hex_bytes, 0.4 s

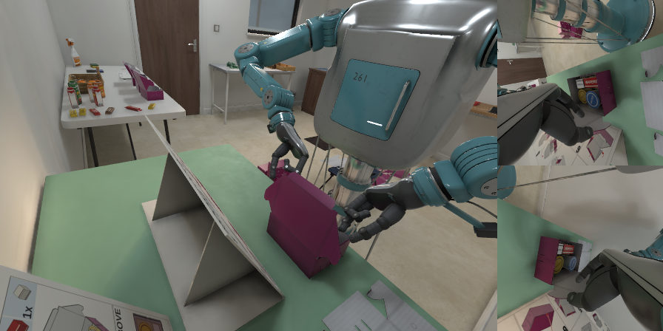R 114 314 483, -41 67 -61, 89 13 -45, 13, tips 15 27 124, 15 67 126, 7 43 74. L 228 310 311, -66 69 -30, 6 -34 -94, 12, tips 15 -27 124, 15 -66 125, 7 -43 74. Base. Camera 465, 5 51 86, 99 -10 0

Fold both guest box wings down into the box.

7F97BF8B280777F777DD88008008008008008008008008007FE8328BF8067DF821DF7800800800800800800800800800800800800
